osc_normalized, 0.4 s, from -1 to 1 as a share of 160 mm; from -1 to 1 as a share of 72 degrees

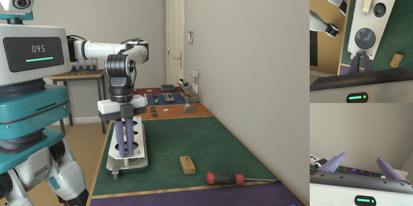R 428 -272 496, 91 41 -7, 42 -90 11, 128. L 440 -7 68, 0 0 -100, 65 76 0, 14. Base. Camera 737 -504 395, -35 89 -29, 93 36 -3

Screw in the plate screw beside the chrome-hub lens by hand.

[0.000, 0.000, 0.000, 0.000, 0.000, 0.000, -1.00, -0.001, -0.002, 0.000, 0.001, -0.001, 0.663, 0.79, 0.000, 0.000, 0.000]
